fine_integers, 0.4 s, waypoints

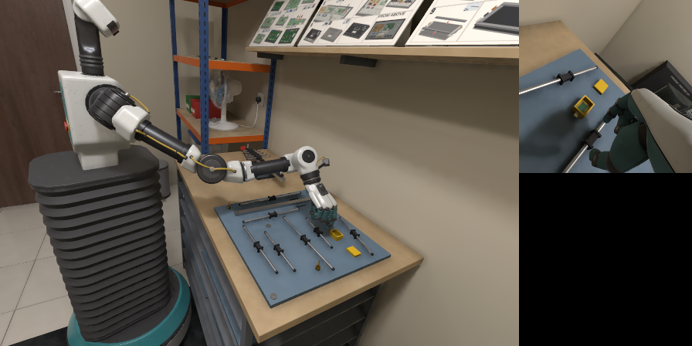R 515 -637 65, 0 0 -100, -2 -100 0, 27, tips 15 17 124, 15 76 125, 6 44 74, -10 40 66, -21 39 60. Base. Camera -105 -1002 542, 60 68 -42, 77 -63 9
51524,-63682,6530,31406,-300,29,2726,1523,1745,12430,1524,7587,12547,583,4356,7390,-1006,4035,6634,-2140,3880,5959,0,0,0

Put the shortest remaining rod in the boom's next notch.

51423,-63828,3614,31390,-439,19,2730,1536,1750,12432,1518,7562,12544,578,4367,7413,-1017,4026,6597,-2123,3953,5985,-7,0,0
